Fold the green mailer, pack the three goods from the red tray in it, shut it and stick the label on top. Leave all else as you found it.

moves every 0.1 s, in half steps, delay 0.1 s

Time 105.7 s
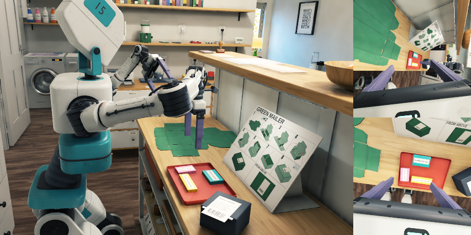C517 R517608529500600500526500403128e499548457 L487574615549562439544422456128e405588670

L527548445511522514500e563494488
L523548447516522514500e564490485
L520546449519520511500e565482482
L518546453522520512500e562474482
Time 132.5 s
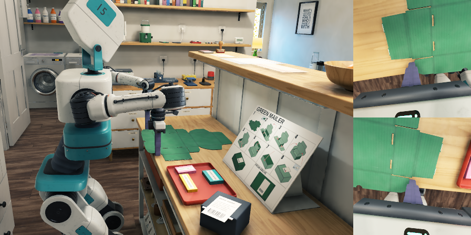C517 R480646579500600499522499403000e497559510 L459646668500600501523501403000e393573701

R497472514514500503500 L503474486486500497500
R495472518525500505500 L505472482475500495500
R493472526533498507500 L507470474469500492500
R491474534534498509500e499512443 L509474466466500491500
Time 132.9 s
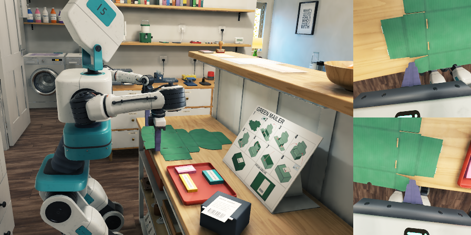C517 R480640582498599511522511403000e497558504 L460640666502599489522489403000e390572701

R487482544534498509500e499516461 L511482457466500491500
R486492549529498508500 L512494452471500492500
R490494544517500504500 L513496456483500496500
R491496541 L509496459
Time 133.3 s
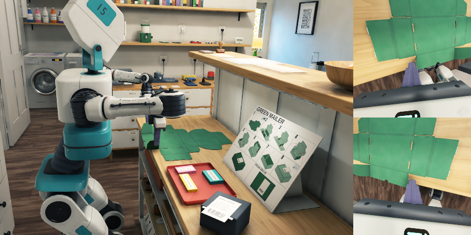C517 R477636591493594532522533408000e497561496 L462637657507594468521467408000e385571701

R491502539497500499500 L509500461502500499500
R490506537493500500500 L508506464507500500500
R491510534490500499500 L509512466511500502500
R493516533489500498500 L508516469512500504500
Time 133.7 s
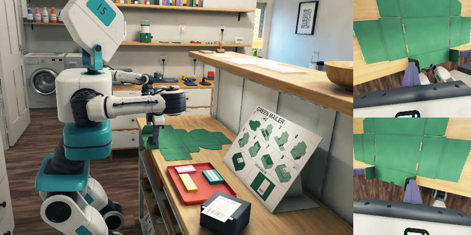C517 R475637599493595529522530407000e497562505 L464637649507595471521470407000e390572701

R494522528488500496500 L506520472512500504500
R495524522488500496500 L507524477511500502500e542500499
R496522517 L504524483
R498520511 L502520489502500499500
